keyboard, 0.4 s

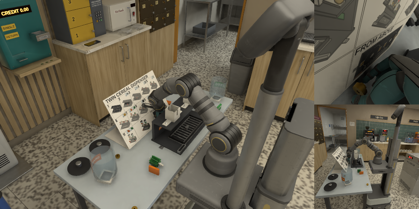R 12 869 1052, -4 96 -29, 44 28 85, 16, tips 13 19 104, 12 59 105, 5 37 62. Base. Camera 887, -1 57 82, 100 1 0

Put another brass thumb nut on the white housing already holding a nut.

> x7 thumb 0 5 0 index 0 -4 0
